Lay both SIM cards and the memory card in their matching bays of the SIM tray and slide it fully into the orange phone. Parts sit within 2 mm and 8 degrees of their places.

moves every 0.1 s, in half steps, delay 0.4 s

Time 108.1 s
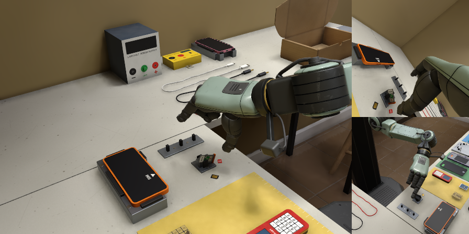C532 R506599390476587543419457540065t520498648i520611652m508553590r487549580e618559404

R502506495513470500500t500504500i500491500
R504506494513470500500t500504500i500494499m500500501r500500501
R504504494511470502500t500505500i500493499
R504506494511470502500t500505500i500491500
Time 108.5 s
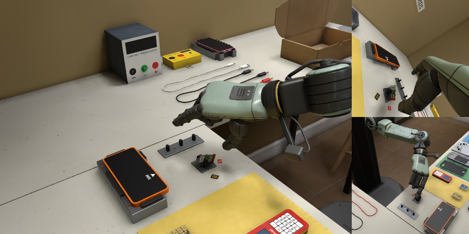C532 R507600389468583545411457516061t520505649i519616651m508553589r487549579e625561408

R505506496511470502500t500504500i500491500
R503506497511470502500t500504500i500495500
R503508497514472503500t500504500i500496500
R503506497511474502500t500504500i500496500
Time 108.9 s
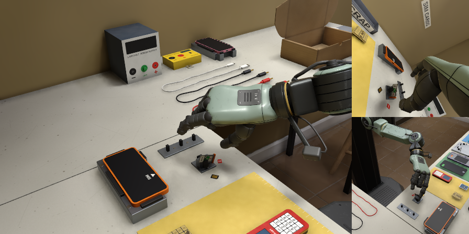C532 R507601387457579545410456491051t520509649i520606650m508553590r487549580e631562413

R503504497509478501500t500501500i500498500
R501500497505488502500t500505500i501494500m500500498r500500498
R502502499t500502500i500499500m500499500r500499500
Rt500504500i500496500m500500499r500500499
